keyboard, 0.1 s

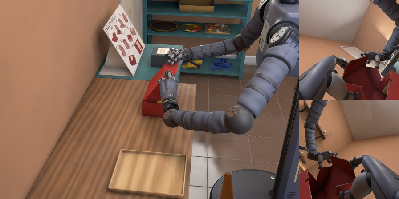R 96 808 1650, -57 31 -76, 10 -89 -44, 70, tips 14 5 124, 24 89 126, 6 89 125, -10 40 66, -21 39 59. L 68 809 1480, -31 31 90, -23 89 -39, 71, tips 15 -4 124, 24 -90 125, 6 -90 125, -10 -40 66, -21 -39 59. Base. Camera 1763, 0 51 86, 100 0 0

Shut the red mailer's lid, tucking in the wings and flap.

R> d6 f7 s2 i2 e1 j2 L> d7 f6 k1 q1 j2 x1
